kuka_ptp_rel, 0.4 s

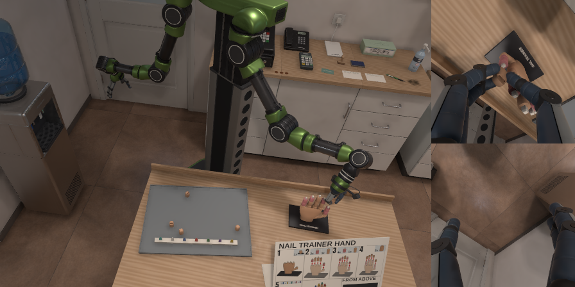R joints 59 12 79 -36 -111 -66, 248 -610 864, 0 0 -100, 100 0 0, 126, tips 0 -75 146, 12 74 147, -12 74 147. L joints 96 37 69 40 -111 89, 82 805 1031, -4 0 -100, 99 -13 -4, 8, tips 0 12 144, 12 -13 146, -12 -14 145. Torso joints 735. Base. Camera 1063 1015 2182, -52 -48 -71, -72 69 6

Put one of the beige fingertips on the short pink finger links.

L: PTP_REL {A1 0.06, A2 -0.31, A3 -1.18, A4 -0.33, A5 1.12, A6 -1.05}
L: GRIP(0.0)
